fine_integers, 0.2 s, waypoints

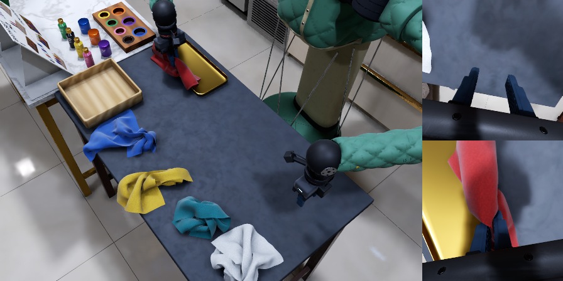R 630 -139 52, -2 18 -98, 99 12 0, 7. L 590 600 106, 0 0 -100, -99 -12 0, 42. Base. Camera 1094 902 1104, -30 -50 -81, -86 52 0
62959,-13943,5173,-19843,-22478,-1885,654,58970,60034,10637,23518,-20798,22,4189,0,0,0

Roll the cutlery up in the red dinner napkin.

61501,-14031,4825,-19903,-22526,-1733,604,58960,60026,10646,23518,-20799,20,4189,0,1,1
